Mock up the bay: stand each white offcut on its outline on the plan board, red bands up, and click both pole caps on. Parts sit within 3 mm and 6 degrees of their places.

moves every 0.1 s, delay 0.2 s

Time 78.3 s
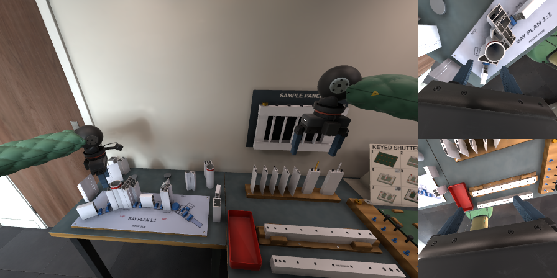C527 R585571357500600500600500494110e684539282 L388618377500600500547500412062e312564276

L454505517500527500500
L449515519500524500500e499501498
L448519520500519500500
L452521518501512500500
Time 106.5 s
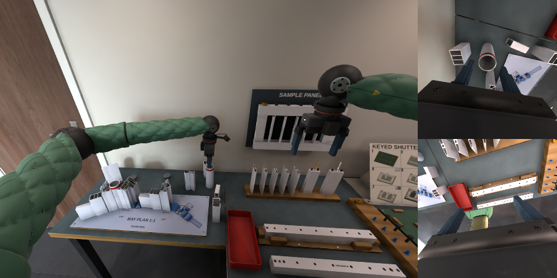C527 R585571356500600500600500494110e683538281 L501624413500600500494500400057e387564358

L499513499
L499526499
L499527499
L499518500
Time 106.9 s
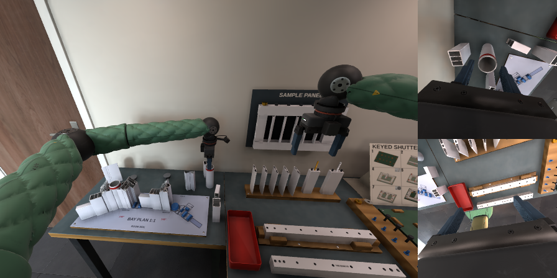C527 R585571356500600500600500494110e683538281 L501628413500600500494500400057e387565358

L499509499
hold
hold
L499498499500500500481
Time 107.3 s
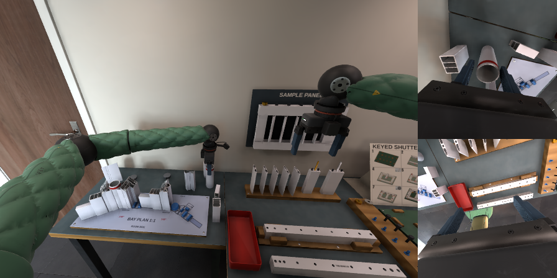C527 R585571356500600500600500494110e683538281 L501635413500600500494500400057e387570358

hold
hold
hold
hold
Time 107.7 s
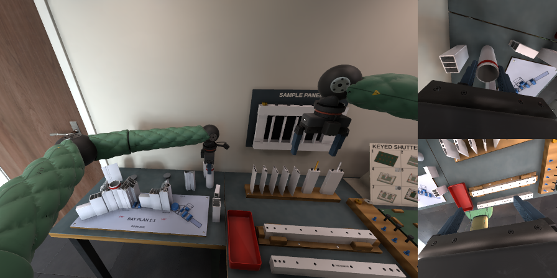C527 R585571356500600500600500494110e683538281 L501635413500600500494500400043e387570358

L499499499500500500493
hold
L499499499500500500504
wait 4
L499484499
L498467498e503485502
L496450496e500476501
L492440492e495475498
L483439483e485477493
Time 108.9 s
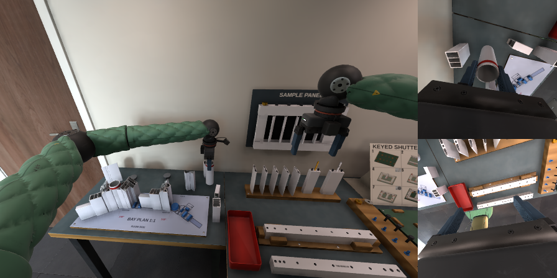C527 R585571356500600500600500494110e683538281 L500623412500600500494500400043e386563357

L472444474e476479488
L461458465e465483481
L454473458
L452485455
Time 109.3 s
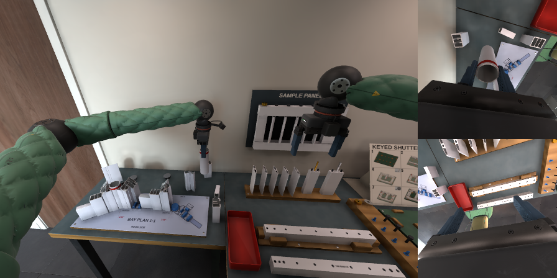C527 R584572356500600500600500494110e683538281 L492602404500600501494501400043e378555354

L450493454
L453499456e457503467
L457502460
L469502470
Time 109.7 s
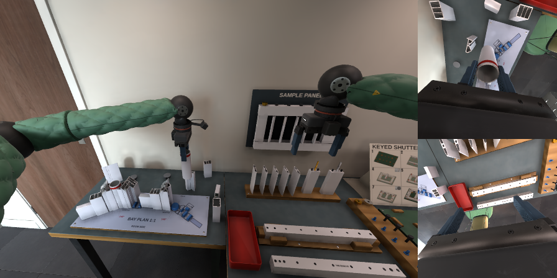C527 R585571356500600500600500494110e683538281 L472597386500600501494501400043e358553341

L480502481
L490501491
hold
hold
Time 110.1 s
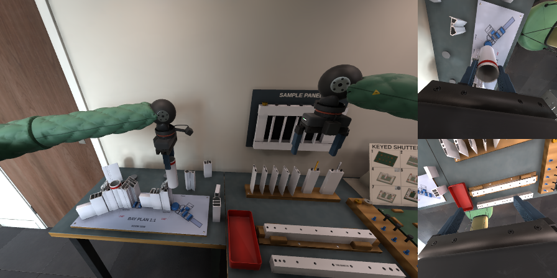C527 R585571357500600500600500494110e684539281 L460597375500600500494500400043e344553328

L500499498
hold
hold
hold
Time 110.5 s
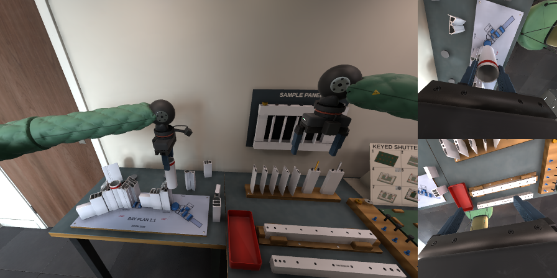C527 R585571357500600500600500494110e683539281 L460597374499600500494500400043e344553328

hold
hold
L500509499e502504503
L500521499e500507502
L499533499
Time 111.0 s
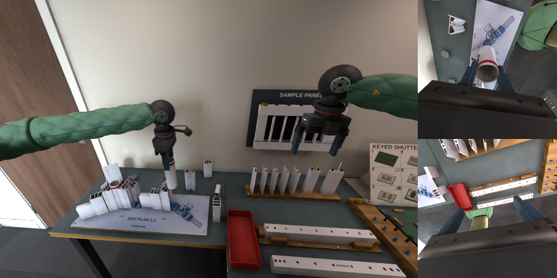C527 R585571357500600500600500494110e684539281 L460598374500600500494500400043e344554328

L498542499
L498547499
L498546499
L498538499
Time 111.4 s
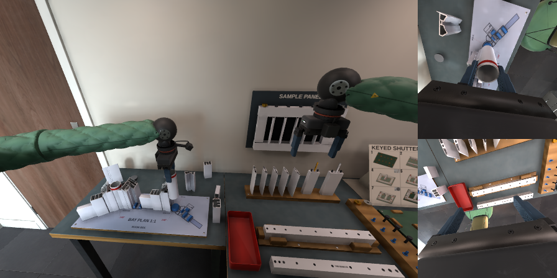C527 R585573357500600500600500494110e684539281 L460615374499600500494500400043e343560328

L499527499e502511502
L500518499
L500512499
L499507498
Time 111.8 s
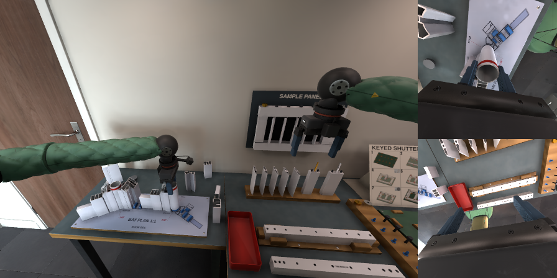C527 R585573356500600500600500494110e684539281 L460632374500600500494500400043e343568328

L499501499
hold
hold
L500499499500500500510
hold
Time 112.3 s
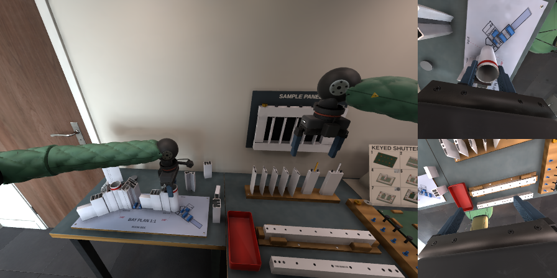C527 R585573357500600500600500494110e684539281 L460633374500600500494500400043e343569328

hold
L499499499
hold
hold
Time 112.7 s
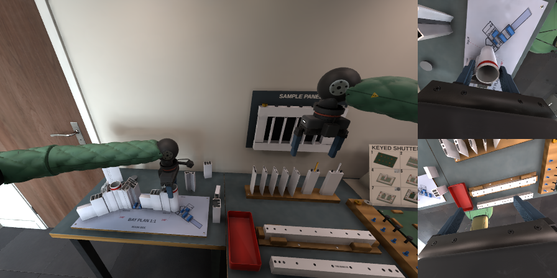C527 R585573357500600500600500494110e684539281 L460634374500600500494500400053e343569328

hold
L499485499
L500472499
L501462500
L506464501500501500516
L520482505500504500500e519492519
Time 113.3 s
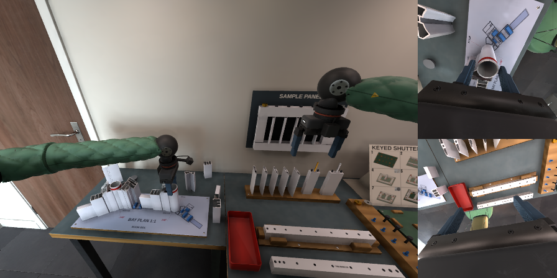C527 R585573357500600500600500494110e684539281 L460626374500600500494500400053e343566328

L535506510500506500500e532501530
L549519514500506500500
L556523516500506500500
L559521516500506499500
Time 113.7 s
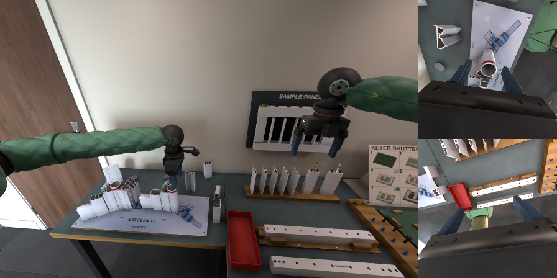C527 R585572357500600500600500494110e684539282 L469621377500600500489500401069e350563335

L560520516500504499500e558513536
L555516515501502500500e556511531
L550513513e552509526
L535510509
